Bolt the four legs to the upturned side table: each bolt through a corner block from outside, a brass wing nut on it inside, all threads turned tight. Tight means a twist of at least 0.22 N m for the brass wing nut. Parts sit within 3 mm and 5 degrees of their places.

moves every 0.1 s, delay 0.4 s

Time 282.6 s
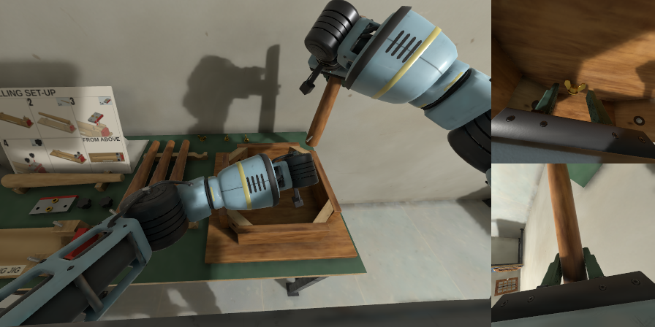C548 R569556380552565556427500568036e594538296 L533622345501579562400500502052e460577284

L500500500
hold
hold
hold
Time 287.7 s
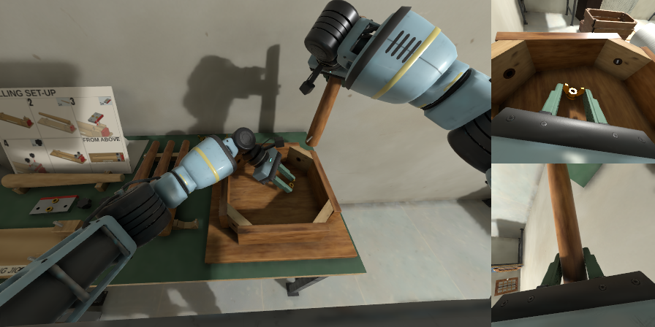C548 R569556380552565556427500568036e594538296 L540619329575559471464500407039e448579286

hold
L500502499
L500504499
L500506500
L500506500
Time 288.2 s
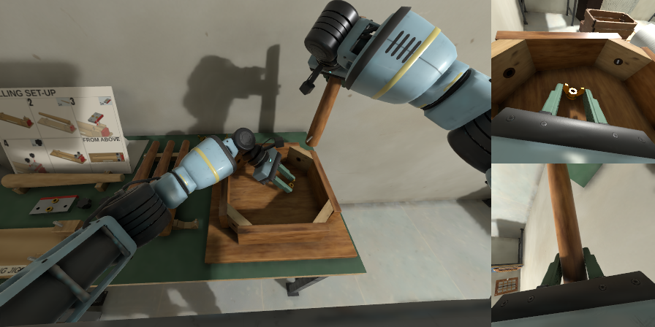C548 R569556380552565556427500568036e594538296 L540619329575559471464500407039e449579286

L500506500
L500505500
L500505500
L500500500
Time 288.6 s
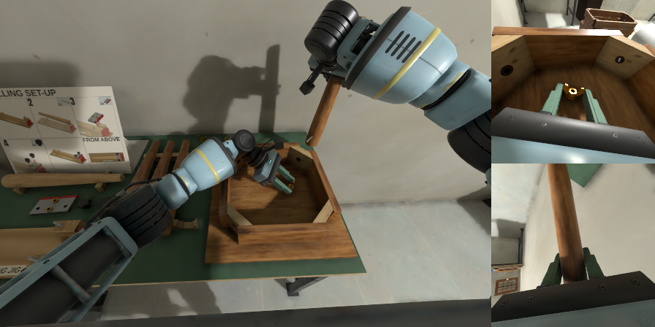C548 R569556380552565556427500568036e594538296 L540621329575559471464500407039e449580285

hold
hold
hold
hold
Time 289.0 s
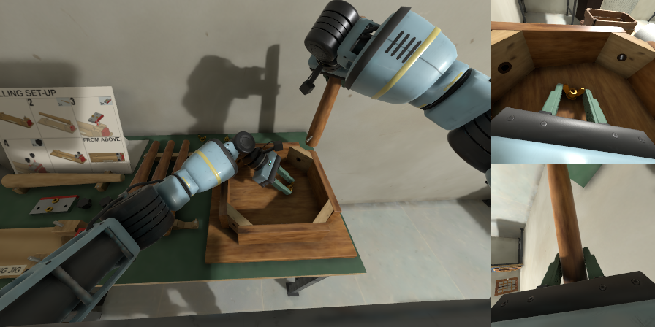C548 R569556380552565556427500568036e594538296 L540622329576558471464501407039e450580285

hold
L500500499500500500515
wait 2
L500499500
hold
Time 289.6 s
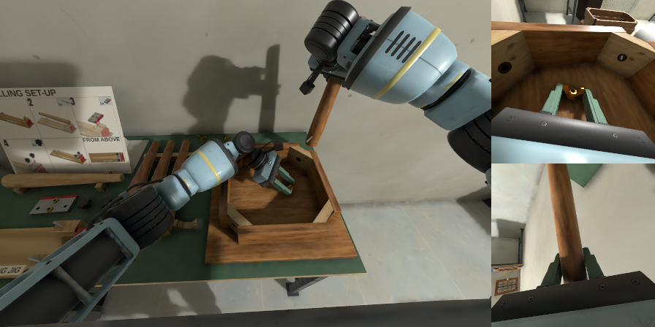C548 R569556380552565556427500568036e594538296 L540622329575559471464500407041e450580285

hold
hold
hold
hold
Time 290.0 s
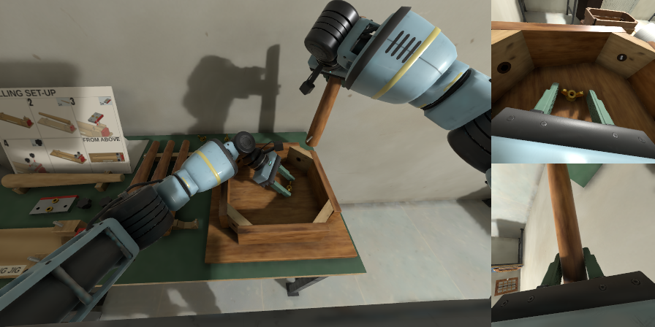C548 R569556380552565556427500568036e594538296 L540622329575559471464500407054e450580285

L498496500
L496490501
L493483501501503500500
L491479500504507500500
L491480496509514499500
L492485492514521499474
L493491489518528498500
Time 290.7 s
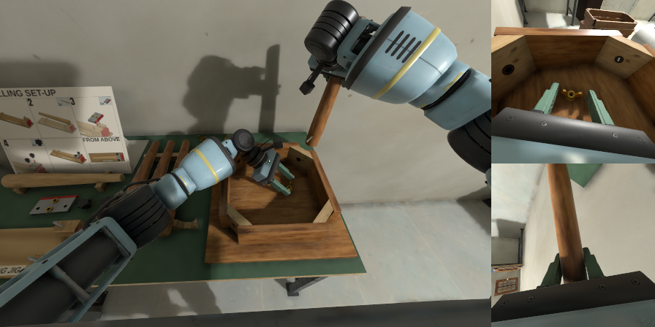C548 R569556380552565556427500568036e594538296 L538618329575559470462501408054e448579286

L494497487520532498500
L494500488520533498500
L494500489520534498500
L494500490519534498500e513483504
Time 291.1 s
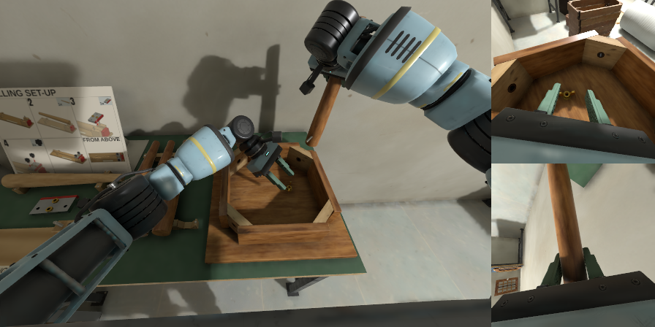C548 R569556380552565556427500568036e594538296 L534611326566565461437519425033e448574288

L496500491519534499500
L495500493519534499500
L496501494518535499500
L496501496517536499500
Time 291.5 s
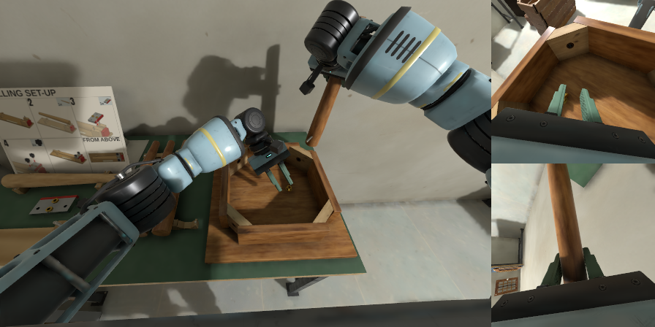C548 R569556380552565556427500568036e594538296 L532612321546576454411538474028e454568290

L497500496516536499500
L497500497516535499500
L497500498516536500500
L498501500515536501500e505489501
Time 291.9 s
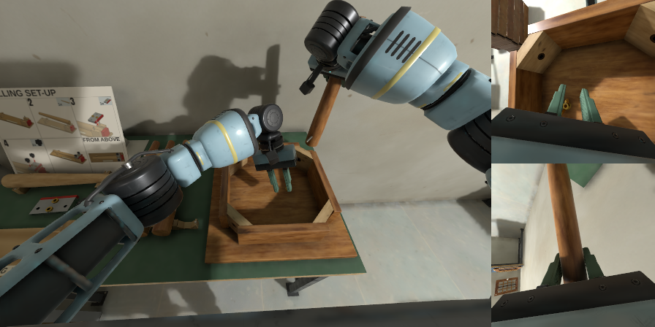C548 R569556380552565556427500568036e594538296 L530612319524588458414539532028e459563290

L499500501514536501500
L499500501513536501500
L499500502513536502500
L500500503513537503500
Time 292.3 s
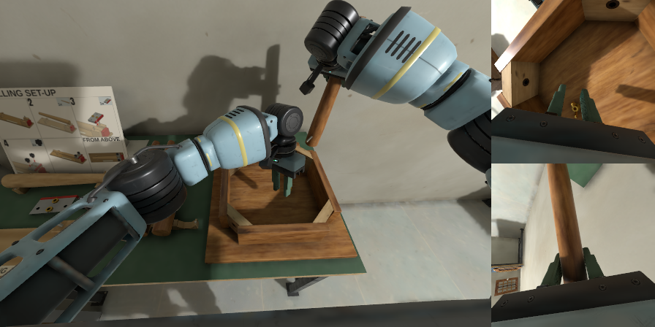C548 R569556380552565556427500568036e594538296 L529612318505596473446525580028e461559290

L501500504512537504500e501488502
L502500504512537504500
L503499504512536504500
L503499504511536505500
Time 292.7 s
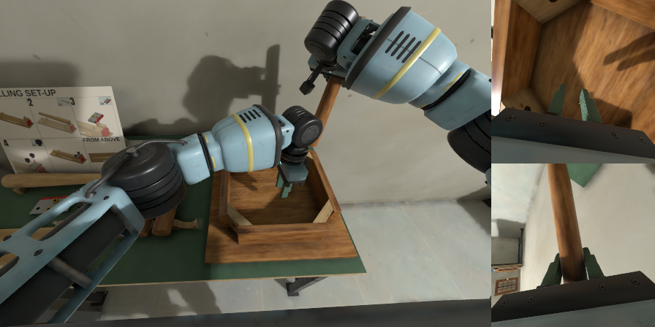C548 R569556380552565556427500568036e594538296 L529612319493600494497506600028e462556291

L503499505511537506500
L504499505511537506500
L505499505511536506500e494489503
L506499505511536507500e493488502
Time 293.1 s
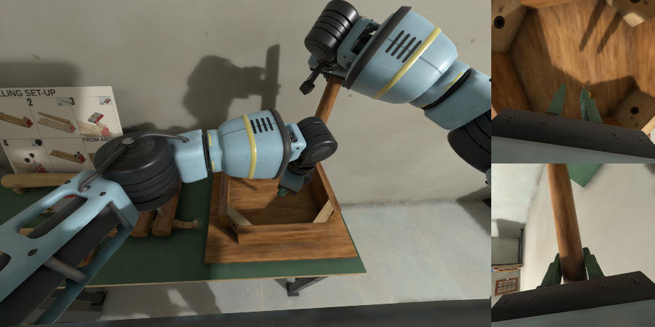C548 R569556380552565556427500568036e594538296 L530612320489598517550490586028e461552292

L506499504511536507500e492489502
L507499504511537507500
L507500503511537507500
L506499502510534507500
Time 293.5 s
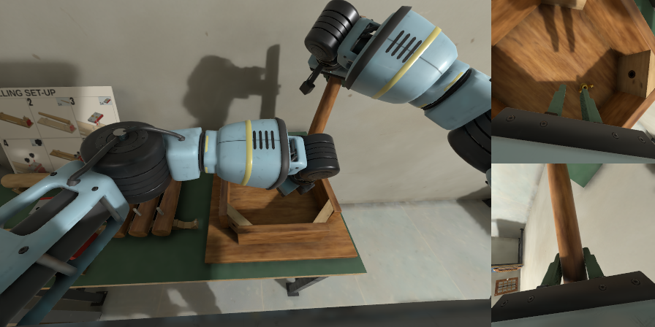C548 R569556380552565556427500568036e594538296 L532612323496592538589486544028e458548293

L506498502509530507500
L505499501507523505500
L503500500504515503500
L502500500502508501500
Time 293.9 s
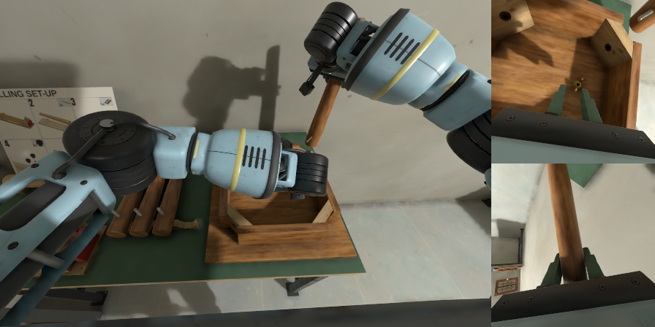C548 R569557380552565556427500568036e594539296 L535612324512585551599493489028e453545294

hold
hold
L500504501
L501508502
